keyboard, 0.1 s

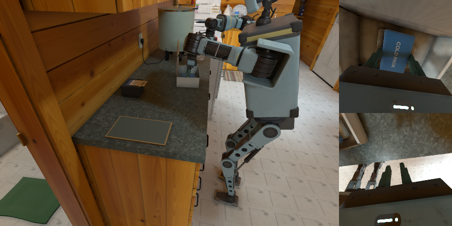R 306 413 1471, 1 100 0, 10 0 100, 24. L 139 520 1271, -14 99 0, 8 1 100, 70. Base. Camera 564, 1 56 83, 100 -1 0

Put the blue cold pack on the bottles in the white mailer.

L> z13
